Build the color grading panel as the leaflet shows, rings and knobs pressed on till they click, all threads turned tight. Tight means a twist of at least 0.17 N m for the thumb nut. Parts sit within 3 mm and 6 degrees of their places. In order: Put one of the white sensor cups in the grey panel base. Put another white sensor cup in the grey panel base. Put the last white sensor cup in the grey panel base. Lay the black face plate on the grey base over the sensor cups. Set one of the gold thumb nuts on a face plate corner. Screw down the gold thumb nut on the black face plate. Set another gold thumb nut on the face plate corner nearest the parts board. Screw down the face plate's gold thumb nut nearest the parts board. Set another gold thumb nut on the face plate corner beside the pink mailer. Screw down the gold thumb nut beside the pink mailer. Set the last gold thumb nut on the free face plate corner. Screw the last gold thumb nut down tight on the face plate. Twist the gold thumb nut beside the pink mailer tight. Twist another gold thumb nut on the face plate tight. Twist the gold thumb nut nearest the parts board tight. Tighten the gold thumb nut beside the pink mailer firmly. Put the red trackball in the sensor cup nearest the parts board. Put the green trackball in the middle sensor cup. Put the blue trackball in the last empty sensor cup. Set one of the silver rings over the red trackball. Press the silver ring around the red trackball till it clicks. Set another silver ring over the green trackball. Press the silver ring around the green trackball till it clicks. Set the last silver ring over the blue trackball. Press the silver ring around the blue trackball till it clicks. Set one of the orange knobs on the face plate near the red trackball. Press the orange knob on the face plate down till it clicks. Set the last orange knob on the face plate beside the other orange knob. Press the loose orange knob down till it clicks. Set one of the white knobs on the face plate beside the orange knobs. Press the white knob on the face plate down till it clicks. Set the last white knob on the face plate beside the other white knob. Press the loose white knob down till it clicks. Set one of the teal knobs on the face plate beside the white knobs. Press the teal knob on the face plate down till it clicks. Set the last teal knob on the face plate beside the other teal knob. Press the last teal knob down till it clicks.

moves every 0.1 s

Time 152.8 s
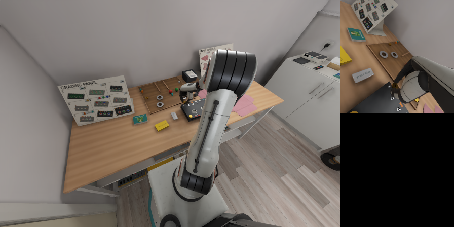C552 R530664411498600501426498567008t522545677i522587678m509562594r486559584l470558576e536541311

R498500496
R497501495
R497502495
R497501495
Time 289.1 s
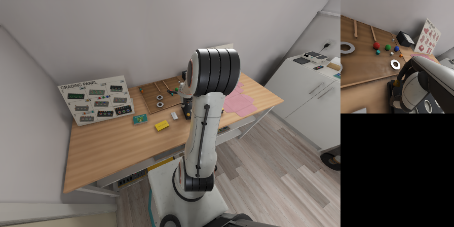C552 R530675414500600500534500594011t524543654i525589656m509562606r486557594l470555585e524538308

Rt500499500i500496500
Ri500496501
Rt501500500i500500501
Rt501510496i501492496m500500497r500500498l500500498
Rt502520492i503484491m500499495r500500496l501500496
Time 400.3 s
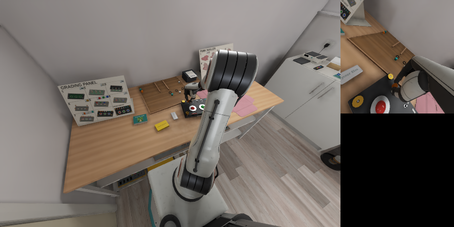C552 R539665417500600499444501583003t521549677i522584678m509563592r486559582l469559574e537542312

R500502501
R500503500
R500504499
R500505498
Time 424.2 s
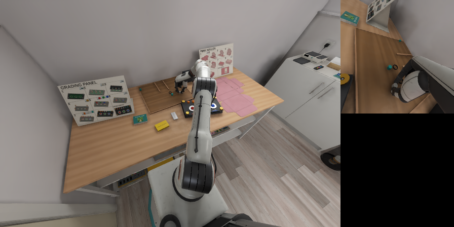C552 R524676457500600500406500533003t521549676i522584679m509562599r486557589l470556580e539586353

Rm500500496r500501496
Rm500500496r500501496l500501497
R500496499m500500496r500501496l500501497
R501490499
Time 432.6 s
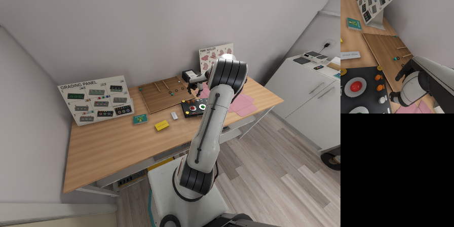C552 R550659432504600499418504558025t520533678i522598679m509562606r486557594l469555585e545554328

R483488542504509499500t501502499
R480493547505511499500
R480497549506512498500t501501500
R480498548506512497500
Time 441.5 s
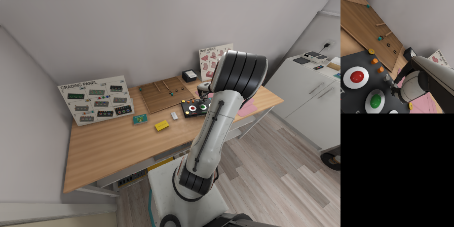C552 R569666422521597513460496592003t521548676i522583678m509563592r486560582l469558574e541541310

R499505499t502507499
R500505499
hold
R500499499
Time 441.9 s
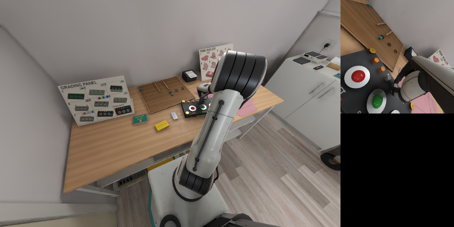C552 R569668422521597513460496592003t522548677i523583678m509563592r486560582l469558574e541542311

hold
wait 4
Ri501494498
Rt500503499i500497499
Rt500499500i500501500
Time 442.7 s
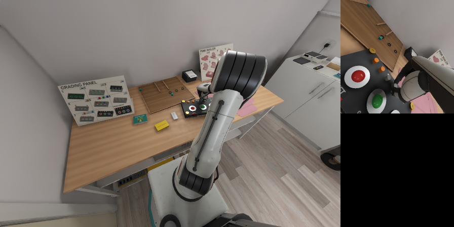C552 R569668422521597513460496592004t522548677i522583678m509563592r486560582l469558574e541542311

Rt500499500
Rt500498500i500502500
Rt500498500i499502500
Rt500496500i499504500
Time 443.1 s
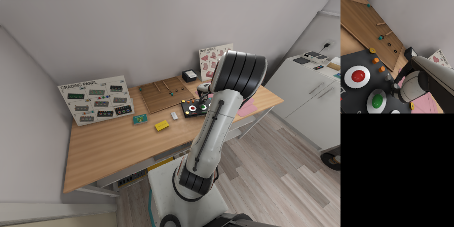C552 R569668422521597513460496592008t521545677i522585678m509563592r486560582l469558574e541542311

Rt500492500i499509500m500498505r500497504l500498505
Rt500490500i499512500m500497506r500497505l500499505
Rt500493500m500497506r500497505l500499503
Rm499501507r500498504l501500502
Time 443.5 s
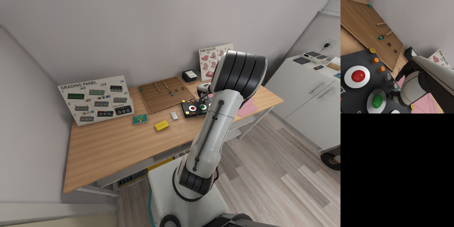C552 R569668422521597513460496592022t521535677i521597678m510560599r486557587l469557579e541542311

Rr500500503l501500502
Rm499502505r500500503l500500502
Rr500500503l500500502
Rm500500502r500500503l500500502
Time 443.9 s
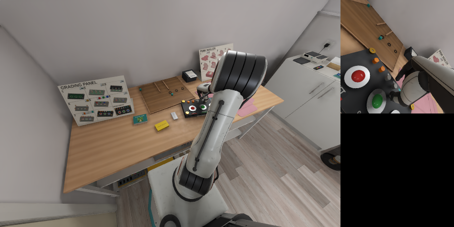C552 R569668422521597513460496592024t521535677i521599678m509562604r486556591l469557582e541542311

R500496499l501500502
R500492499r500501502l501500502
R500489502498499504500l501499502
R501488506494499510500
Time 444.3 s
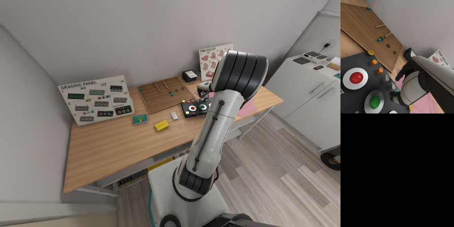C552 R568665423517598512459496591024t521535677i521599678m509561605r486557594l470556584e541541310

R501492512491500514500
R498496517490500514500
R496500517493500510500
R495501513
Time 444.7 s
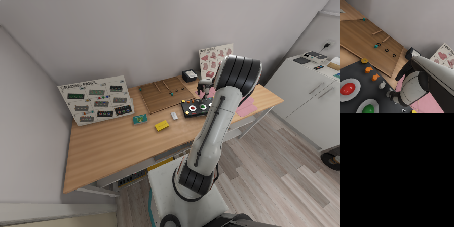C552 R567664428501600500459500591024t521535677i521599678m509561605r486557594l470556584e547548319

R495503507
R497507502
R500511500t500502499
R500514499
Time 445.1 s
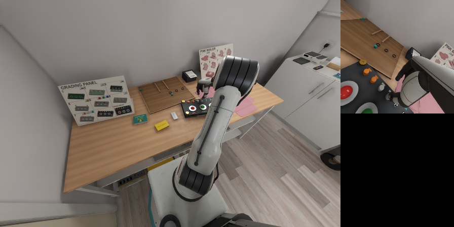C552 R566665431500600499460501592026t522532677i521599678m509561605r486557594l470556584e547549322

R499517499t499504499
R499519499t499505500
R499520498
R498520498t498506500
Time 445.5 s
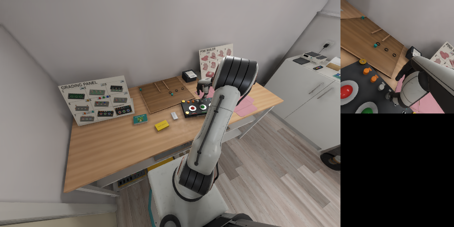C552 R567665431501600498460503592025t523534676i521599678m509561605r486557594l470556584e547550323

hold
R498520499t497506500
R498519499
R497509500503499501500
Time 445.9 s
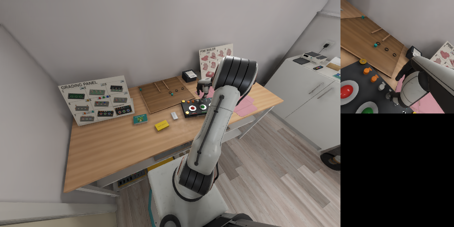C552 R566665431502600497460504592024t522535676i521599678m509561605r486557594l470556584e547550323

R495494501501499501500
R486484505501497501500t497506500
R476478508503494500500t500501500
R465482510502489500500t501497501
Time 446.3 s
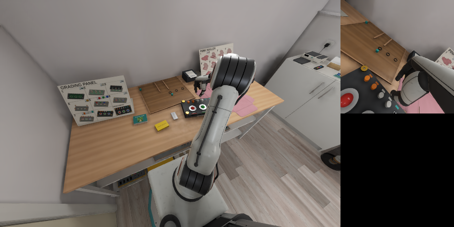C552 R559659433502600497454503589020t520539676i521599678m509561605r486557594l470556584e544548321

R460489512501485500500t502496500
R457494514501483501500
R456496515501483501500
R456498514501483501500
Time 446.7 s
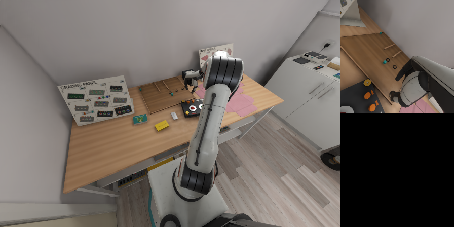C552 R540656439503600498433503574023t521536676i521599678m509561605r486557594l470556584e540551326

R455499514501483502500
R455500514501482502500
R456502514501482501500
R458506513501483501500
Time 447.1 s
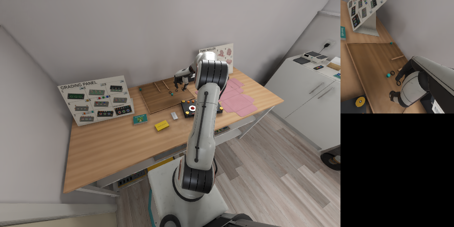C552 R520657446502600500416502554023t521536676i521599678m509561605r486557594l470556584e535558335

R460509513500483502500
R465513511500483502500
R471517509501483501500
R481517506501486501500
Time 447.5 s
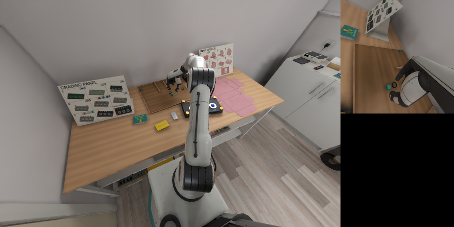C552 R506664451501600500405501530023t521536676i521599678m509561605r486557594l470556584e531570345

R491513502500490502500
R498508500500494502500
hold
hold
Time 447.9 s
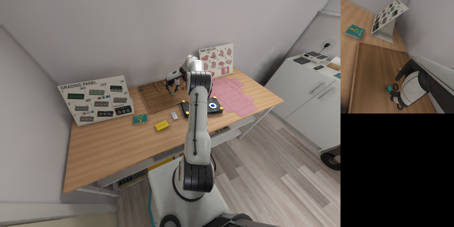C552 R505667451500600500403500523023t521536676i521599678m509561605r486557594l470556584e531576349

hold
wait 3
R501499499
hold
hold
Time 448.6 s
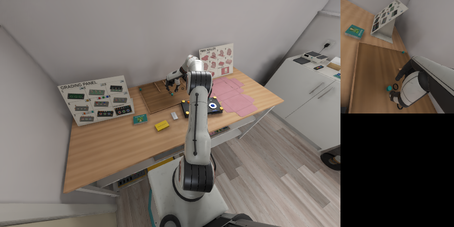C552 R505667451499600500403499523023t521536676i521599678m509561605r486557594l470556584e531576349

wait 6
R500504497500500499500t500503500i500495499
R500509496t500505500i500493499
R500514496
R500517496t500499500i500499500
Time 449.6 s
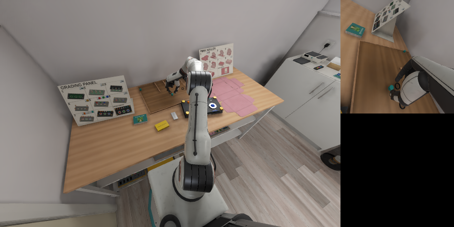C552 R505671450500600500403500523016t521540676i522593678m509561605r486557594l470556584e531576349

R500516497t500502500i500498500m500501499r500500499l500500499
R500511498t500501500i500499500m500501501r499500500l500500501
R500505499l500500501
R500501499t500505499i500495499m500500498r500501497l500500498
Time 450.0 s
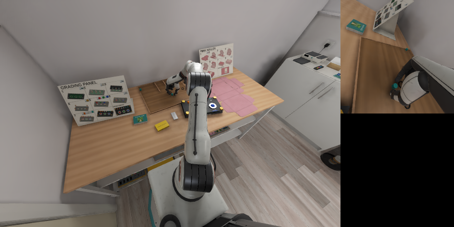C552 R505676450500600500403500523015t521541676i522592678m509562605r486557594l470556585e531578350

Rt500501500i500501500m500500501r501500500l501500500
Rt500503499i500498499m500500499r500500499l501500499
Rt500499501i500501501m500500502r500500502l500500501
Rt500502501i500498501
Rt500503501r500500501
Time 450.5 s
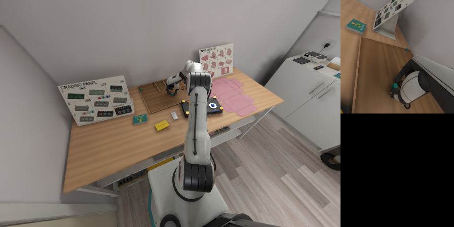C552 R505676450500600500403500523011t522544677i522591678m509562605r486557594l469556584e531578350

Rt500505500i500495500
Rt500505500i500494500
Rt499505500i500494500
Rt500505500i501494500
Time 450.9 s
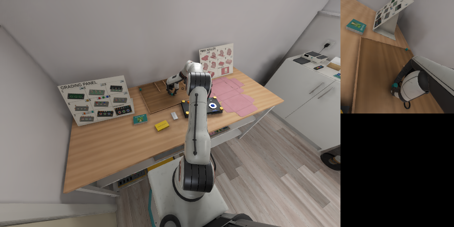C552 R505676450500600500403500523003t521549677i522585679m509562606r486557594l469556584e531578350

Rt500502499i500497499
Rt501506498i501493498m500500496r500500497l501500498
Ri501493497m500499495r500500496l501501496
Rt501508498i501493498m500500495r500500496
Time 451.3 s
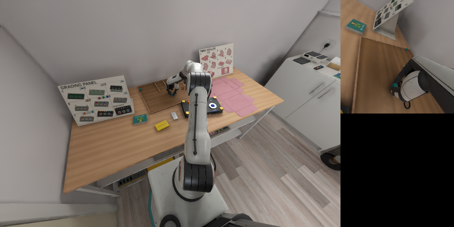C552 R505676450500600500403500523002t521549677i522584678m509561602r486557591l470556581e531578350

Rm500500495r500500496l501501496
Rm500500495r500500496l500501497
Rm500500496r500501496l500501497
R500498499m500500496r500501496l500501497
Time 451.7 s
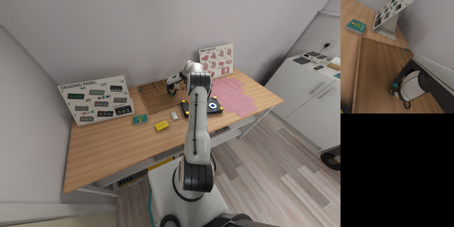C552 R505676450500600500403500523002t521549677i522584678m509562596r486558586l470558577e531578350

R501493499m500500496r500501496l500501497
R502486499501500499500
R507475498501501499500m500501498r499502498l500500498
R513467495500502500500
